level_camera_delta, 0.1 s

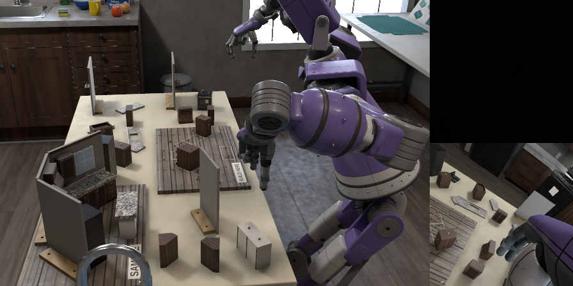R 108 544 1844, -1 100 0, -100 -1 -1, 60, tips 15 9 124, 23 84 126, 7 84 125, -10 40 66. L 94 527 921, 0 100 0, 18 0 -98, 45, tips 15 -6 125, 15 -87 126, 6 -44 74, -10 -40 67. Base. Camera 831, 0 44 90, 100 -1 0

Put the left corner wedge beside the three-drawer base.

R500500500500500500500t500500500i500500500m500500500r500500500 L500500500500500500499t499500499i500500500m500500500r500500500 B499499442
